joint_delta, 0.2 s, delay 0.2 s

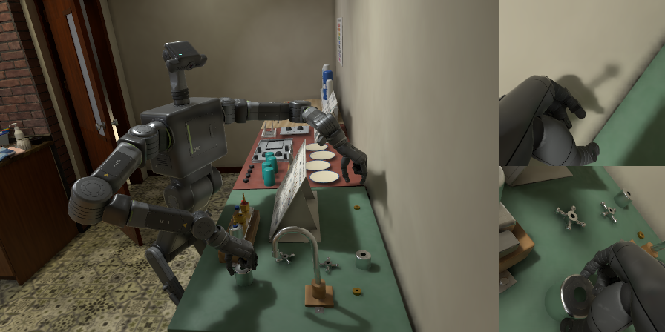R joints 72 67 -107 115 58 -27 14, 381 -228 46, 0 0 -100, 69 73 0, 37, tips 15 10 124, 15 80 125, 6 43 74, -10 40 66, -21 39 60. L joints 79 43 -80 92 -128 69 -125, 585 211 203, 0 0 -100, -100 -4 0, 21, tips 15 -22 124, 15 -72 125, 6 -43 75, -10 -40 66, -21 -39 60. Torso joints 373. Base. Camera 978 -911 747, -57 74 -36, 81 57 -11

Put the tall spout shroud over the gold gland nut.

R500500500500500500500481t500511500i500488499m500500499r500500499l500501499 L500500500500500500500501t500500500i500500500m500500500r500500500l500500500 B500500500
